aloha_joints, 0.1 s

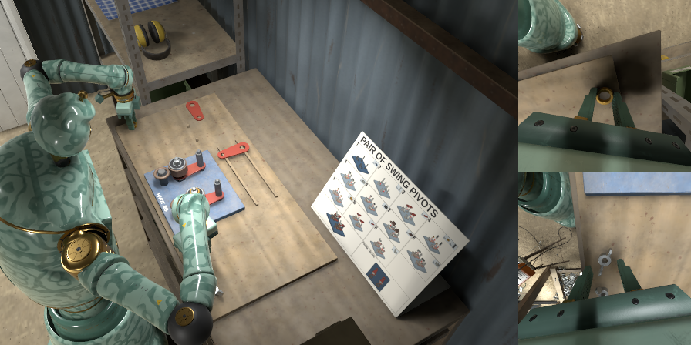R joints 115 65 -93 140 -117 111 -67, 360 -242 70, 0 0 -100, 96 26 0, 44. L joints 114 95 -100 133 126 -112 48, 347 404 29, 0 0 -100, 43 90 0, 28. Torso joints 228. Base. Camera 207 -960 1233, 28 59 -75, 90 -44 -1
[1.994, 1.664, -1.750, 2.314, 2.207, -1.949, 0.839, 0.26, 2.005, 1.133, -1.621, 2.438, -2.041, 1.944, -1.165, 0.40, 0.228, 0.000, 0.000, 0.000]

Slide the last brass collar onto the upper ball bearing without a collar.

[1.998, 1.663, -1.737, 2.312, 2.228, -1.967, 0.849, 0.00, 2.005, 1.133, -1.621, 2.438, -2.041, 1.944, -1.165, 0.40, 0.228, 0.000, 0.000, 0.000]
